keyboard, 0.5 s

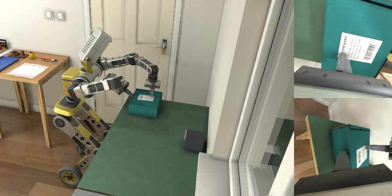R -66 1054 1825, 77 64 1, 64 -77 1, 0. L 88 1027 1788, 2 100 0, -98 2 21, 0. Base. Camera 1124, 2 51 86, 100 -5 0

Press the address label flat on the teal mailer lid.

R> z3 L> a17 r1 w3
